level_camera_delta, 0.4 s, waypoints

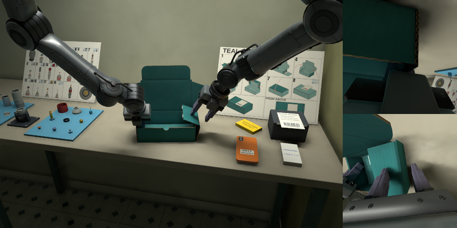R 101 460 878, -40 85 34, 90 43 0, 50. L -131 512 907, -1 81 58, -100 -1 1, 13. Base. Camera 543, -1 46 89, 100 2 0

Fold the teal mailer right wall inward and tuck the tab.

R466509501504501485490 L500503499500500501487 B500500500
